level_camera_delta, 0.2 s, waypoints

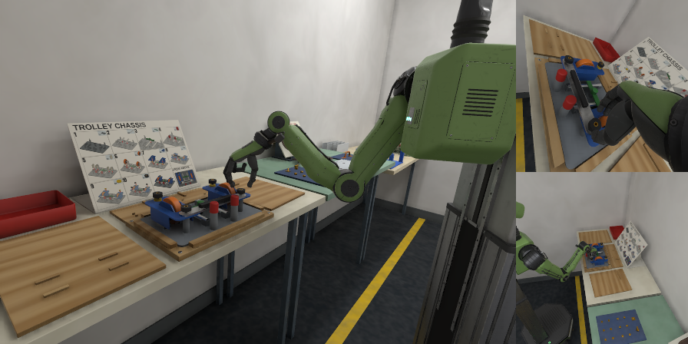R -38 267 850, -1 100 0, -100 -1 -3, 38, tips 15 21 124, 24 73 126, 6 73 125, -10 40 65. Base. Camera 383, 2 26 97, 100 -6 0

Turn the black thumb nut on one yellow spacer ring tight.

R500486500500500500501t500500500i500501500m500500500r500500500 B500500500
